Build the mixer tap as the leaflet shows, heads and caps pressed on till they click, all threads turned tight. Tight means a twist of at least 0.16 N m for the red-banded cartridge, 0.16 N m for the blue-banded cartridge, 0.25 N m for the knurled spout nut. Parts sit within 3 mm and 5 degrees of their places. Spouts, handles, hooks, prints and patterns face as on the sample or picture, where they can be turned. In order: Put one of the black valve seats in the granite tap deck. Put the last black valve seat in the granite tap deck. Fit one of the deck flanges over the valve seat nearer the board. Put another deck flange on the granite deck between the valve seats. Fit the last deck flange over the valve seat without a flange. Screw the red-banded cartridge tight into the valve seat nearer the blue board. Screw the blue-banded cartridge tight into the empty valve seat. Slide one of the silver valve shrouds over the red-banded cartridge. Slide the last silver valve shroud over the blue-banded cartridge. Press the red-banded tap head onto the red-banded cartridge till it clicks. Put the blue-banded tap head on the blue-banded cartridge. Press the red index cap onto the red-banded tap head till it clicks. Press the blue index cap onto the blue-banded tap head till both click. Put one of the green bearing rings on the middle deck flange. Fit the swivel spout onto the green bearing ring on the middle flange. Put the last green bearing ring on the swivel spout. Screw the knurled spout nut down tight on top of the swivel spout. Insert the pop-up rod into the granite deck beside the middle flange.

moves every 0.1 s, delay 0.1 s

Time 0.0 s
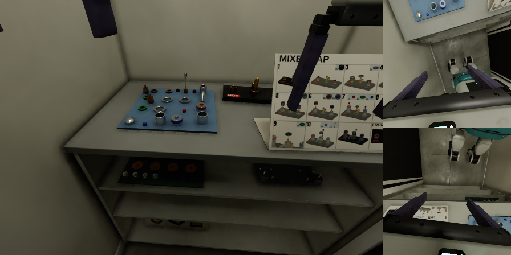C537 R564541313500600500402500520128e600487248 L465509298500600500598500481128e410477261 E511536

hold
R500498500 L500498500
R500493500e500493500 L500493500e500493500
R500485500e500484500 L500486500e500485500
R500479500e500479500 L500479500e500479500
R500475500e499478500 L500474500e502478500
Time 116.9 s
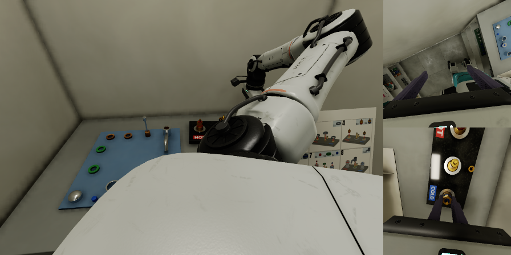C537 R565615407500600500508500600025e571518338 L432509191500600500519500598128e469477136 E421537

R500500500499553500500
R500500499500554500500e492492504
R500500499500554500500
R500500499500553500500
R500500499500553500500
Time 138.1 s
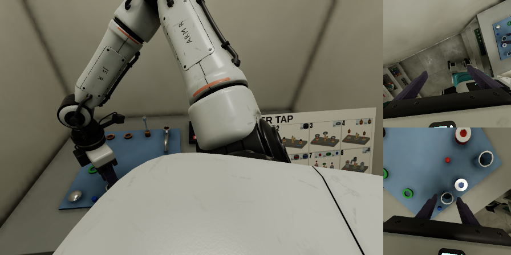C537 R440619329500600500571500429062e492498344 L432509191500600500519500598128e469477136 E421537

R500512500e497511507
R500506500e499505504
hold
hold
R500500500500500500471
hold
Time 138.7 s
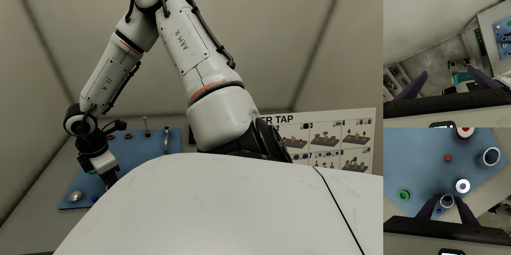C537 R440624329500600500571500429062e490502346 L432509191500600500519500598128e469477136 E421537

hold
hold
hold
hold
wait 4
R500490500
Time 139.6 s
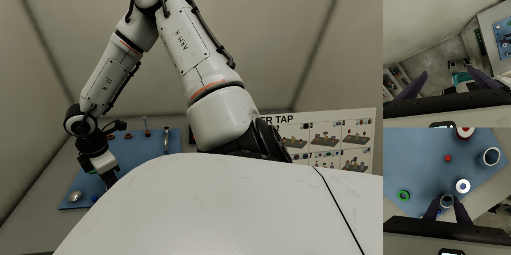C537 R440624329500600500571500429041e490502346 L432509191500600500519500598128e469477136 E421537

R500479500
R501465501
R504456504
R514460516
R526473529
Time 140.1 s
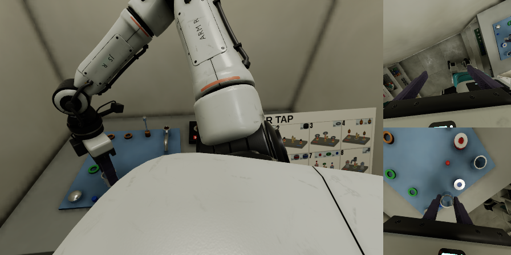C537 R442607330499600500571500429041e499497346 L432509191500600500519500598128e469477136 E421537

R534487537
R537495541
R538498541
R538498541
R538498542
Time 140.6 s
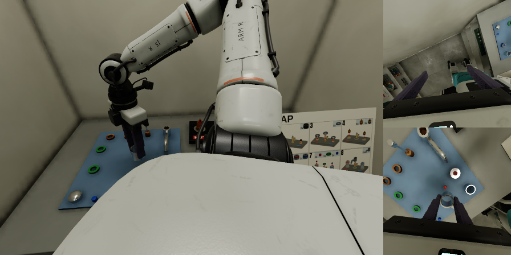C537 R460602350499600499571500429041e526500351 L432509191500600501519499598128e469477136 E421537

R539498543
R539498544
R539497544
R538497543
R538497542
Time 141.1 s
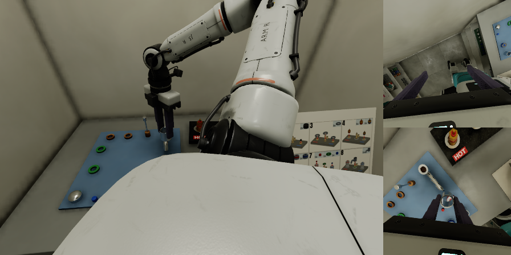C537 R481600373500600499571500429041e542500347 L432509191500600501519499598128e469477136 E421537

R538497542
R538497542
R538497542
R537498541
R533499537
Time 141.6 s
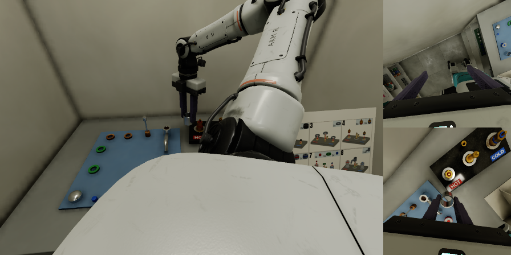C537 R502599396500600499571500429041e549503345 L432509191500600501519499598128e469477136 E421537

R528502531e505513505
R519506521
R510510511
R504507505
hold
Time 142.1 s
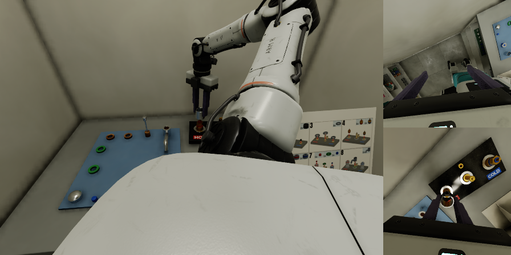C537 R513602408500600499571500429041e551508348 L432509191500600500519500598128e469477136 E421537

hold
hold
hold
R499508500
R499515500
R500516500
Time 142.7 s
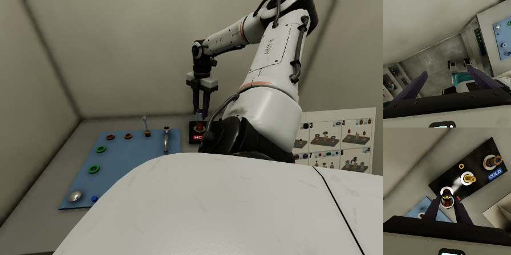C537 R513604408500600500571499429041e550509349 L432509191500600500519500598128e469477136 E421537

R500514500
R500518499
R500522500
R500521500
R500515500
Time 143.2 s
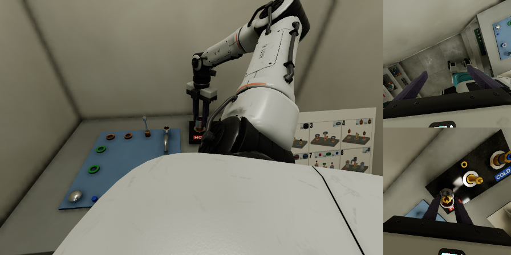C537 R513614408500600500571500429041e549513351 L432509191500600500519500598128e469477136 E421537

R500507500501500500500
R500502500
R500500500
hold
hold
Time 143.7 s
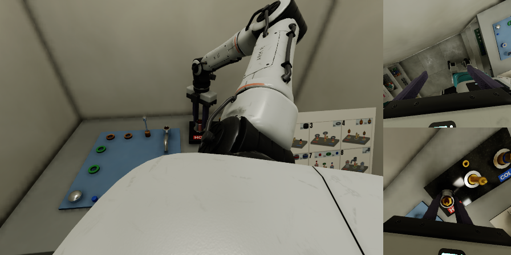C537 R513617408500600500571500429041e548514352 L432509191500600500519500598128e469477136 E421537

hold
R500500500500500500519
hold
hold
hold
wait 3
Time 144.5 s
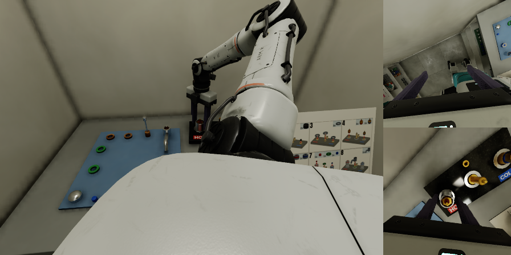C537 R513617408500600500571500429060e548514352 L432509191500600500519500598128e469477136 E421537

hold
R500492500
R500482500500500500503
R499470497
R497463491
R490472478e509483486
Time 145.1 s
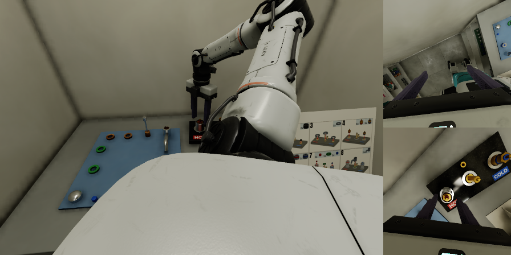C537 R512608407500600501571500429060e549511350 L432509191500600500519500598128e469477136 E421537

R483488464
R479499455
R479504453
R479506452
R479506453
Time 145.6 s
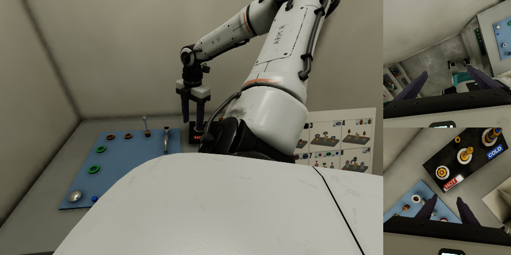C537 R503604386500600501571500429063e552501342 L432509191500600500519500598128e469477136 E421537

R479505453e497491495
R478505453
R478505453
R479506453
R479506453
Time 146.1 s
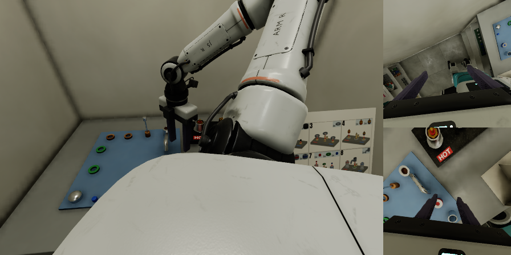C537 R491607360500600501571500429063e548495340 L432509191500600500519500598128e469477136 E421537

R479506454
R481507458
R484509465
R489511478
R495511489
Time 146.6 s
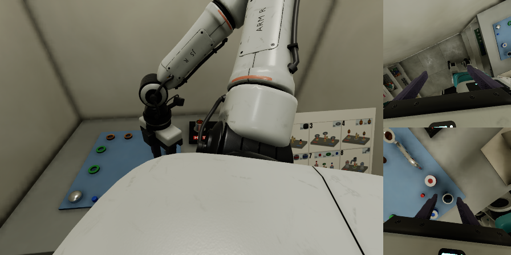C537 R481611338501600501571500429063e537492342 L432509191500600500519500598128e469477136 E421537

R498507496
hold
R500500500
hold
R500501500
R500506500e500505504
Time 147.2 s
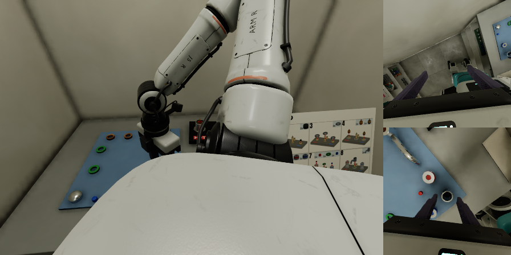C537 R480613336500600500571500429063e533493345 L432509191500600500519500598128e469477136 E421537

R500511500
R500518500
R500522500
R500519499
R500512500
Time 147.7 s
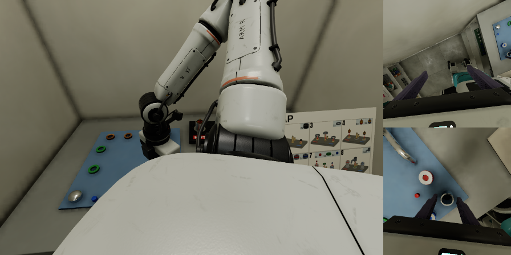C537 R480621336500600500571500429063e529498349 L432509191500600500519500598128e469477136 E421537

hold
R500501500
hold
R500500500500500500470
hold
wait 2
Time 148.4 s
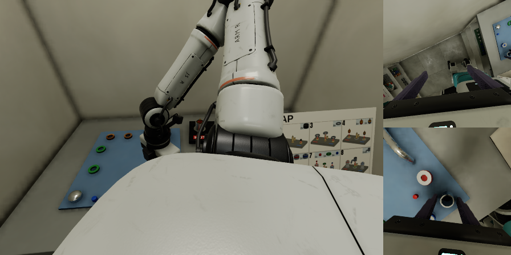C537 R480623336500600500571500429063e528500350 L432509191500600500519500598128e469477136 E421537

hold
hold
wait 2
R500492500500500500490
R500481500
R500466500
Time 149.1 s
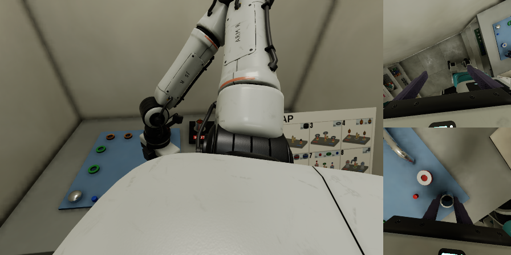C537 R480622336500600500571500429041e528499350 L432509191500600500519500598128e469477136 E421537

R502456503
R509459516
R516469531499499500500e544504485
R521481542499498500500e539512492
R524490547500497499500e527509494
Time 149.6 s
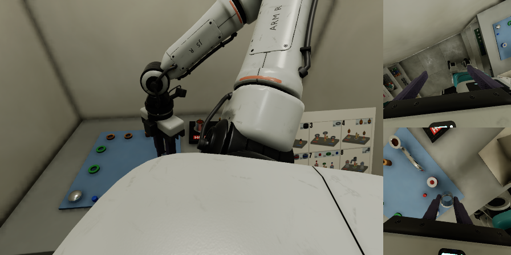C537 R484603343499600500571500430041e546492339 L432509191500600501519499598128e469477137 E421537

R526493549501496499500
R525493548501496499500
R526493549501497499500
R526494548501497500500
R528494547501497500500
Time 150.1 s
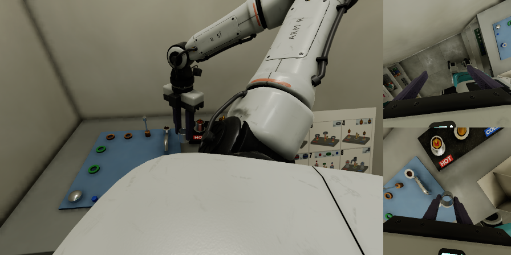C537 R497598369500600499575499434041e556497337 L432509191500600501519499598128e469477136 E421537

R530493545501497499500
R533492543501497499500e507511503
R536492540501497500500e509512502
R540493536501497500500e508510501
R543493532501497499500e508508500
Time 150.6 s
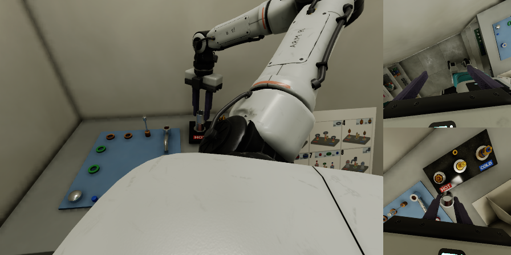C537 R514594393499600499579500438041e560503338 L432509191500600501519499598128e469477136 E421537

R546493526501496499500
R550493521501496499500
R552493514501497499500
R553494508501497500500
R554497504500497500500
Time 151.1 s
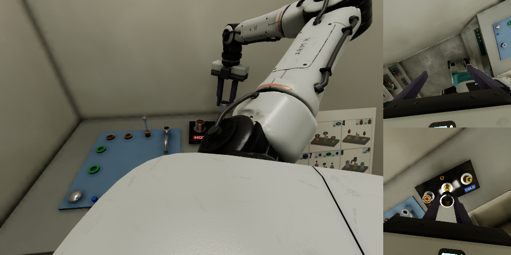C537 R540591406500600500582500443041e566507337 L432509191500600500519500598128e469477136 E421537

R552502503500497499500
R540517501500497499500
R526529501500497499500e510518500
R513528501
R504519501500498499500
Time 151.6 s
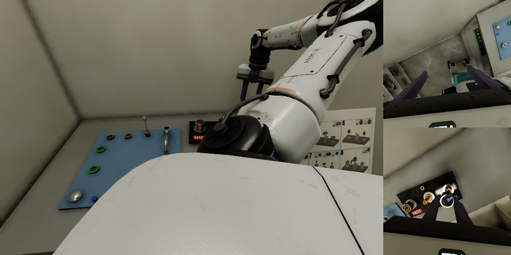C537 R564597407499600500586500448041e572514334 L432509191500600501519499598128e469477136 E421537

R500509500
hold
hold
hold
R500507500
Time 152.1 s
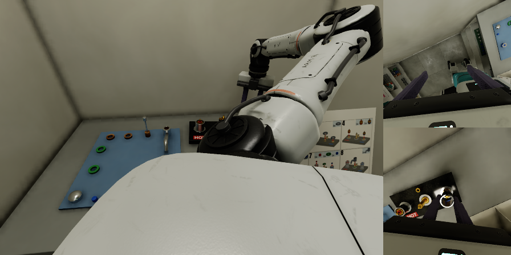C537 R565602407500600500587500450041e573516335 L432509191500600500519500598128e469477136 E421537

R500514499
R499516500
R500514500501500500500
R500518500
R500522500
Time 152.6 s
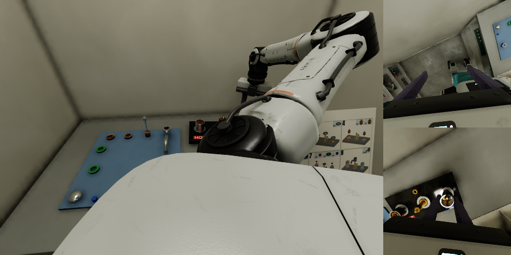C537 R565609407500600500586500450041e573518336 L432509191500600500519500598128e469477136 E421537

R499520500
R500515500
R500508500
hold
hold
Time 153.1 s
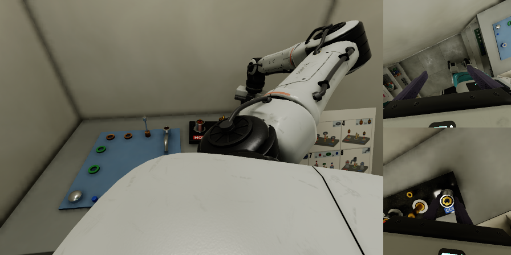C537 R565617407500600500586500450041e573522338 L432509191500600500519500598128e469477136 E421537

hold
R500501500500500500520
hold
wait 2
R500500500
hold
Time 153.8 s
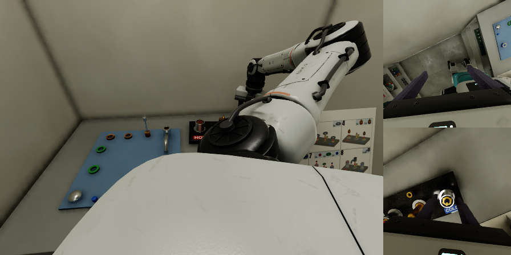C537 R565618407500600500586500450061e573522337 L432509191500600500519500598128e469477136 E421537

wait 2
R500491500
R500480500
R500465499e501487493
R497454499500500500504e500483491
R486454497e497480492
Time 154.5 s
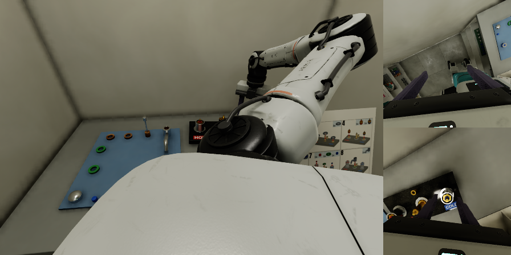C537 R565609407500600500587500450061e573518335 L432509191500600500519500598128e469477136 E421537

R471462494
R458480491499500501500
R450496489
R446505487
R446507485e490494506
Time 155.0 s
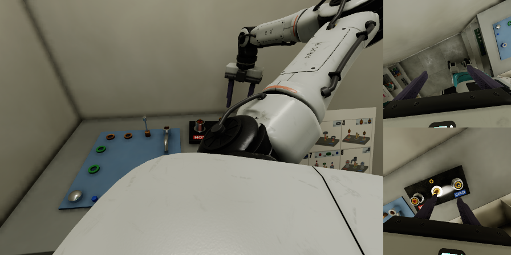C537 R548593403500600500586500450065e569508333 L432509191500600500519500598128e469477136 E421537

R448508482e490496507
R449509481e489496508
R450509478e487496509
R451509476e486497510
R452510473e486498510
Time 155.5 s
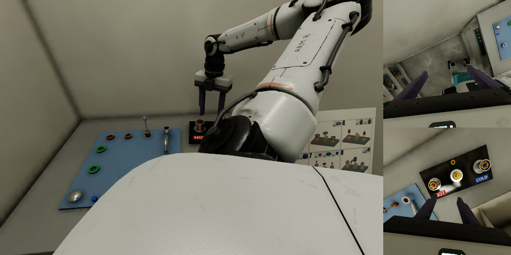C537 R519598393500600500586500450065e563505337 L432509191500600500519500598128e469477136 E421537

R454511471e485499511
R456511468e484500511
R458511466e485501511
R460512463e483503513
R462512463e481505514
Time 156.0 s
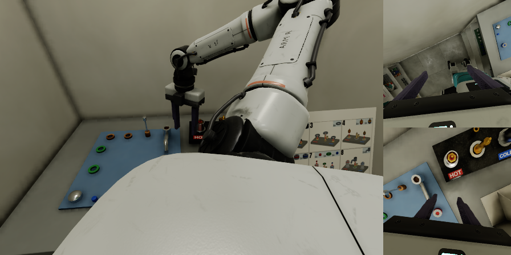C537 R495604377500600500586500450065e554504344 L432509191500600500519500598128e469477136 E421537

R466512465e480508515
R470513470e481511515
R480514480
R490514490
R496508496
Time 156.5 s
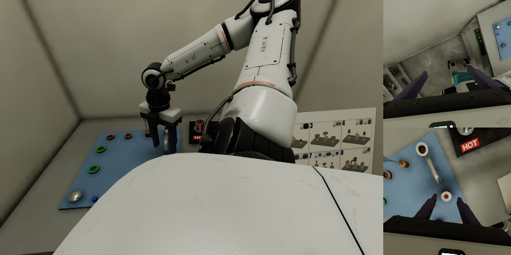C537 R478611360500600500586500450065e544509351 L432509191500600500519500598128e469477136 E421537

hold
hold
R501507501
R501515501
R500524501
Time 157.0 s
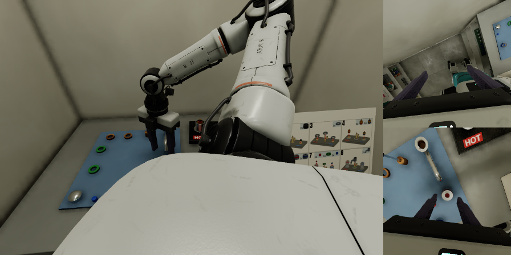C537 R477614360499600500586500450065e543510353 L432509191500600500519500598128e469477136 E421537

R500529501
R500524500
R500515500
R500507500
hold
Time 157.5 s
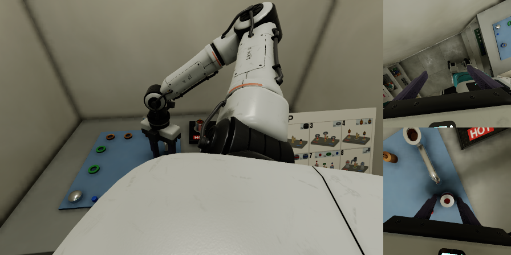C537 R477626359500600500586500450065e539516356 L432509191500600500519500598128e469477136 E421537

hold
R500500500500500500471
hold
hold
hold
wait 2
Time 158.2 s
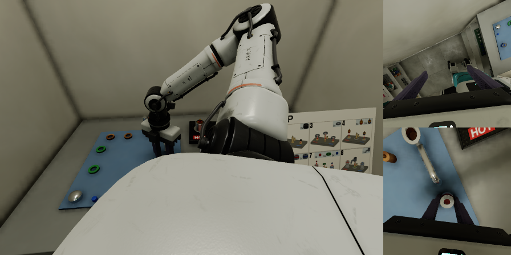C537 R477627360500600500586500450043e539516356 L432509191500600500519500598128e469477136 E421537

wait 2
R500492500500500500490
R500483500
R500470500
R502460501
R508459511
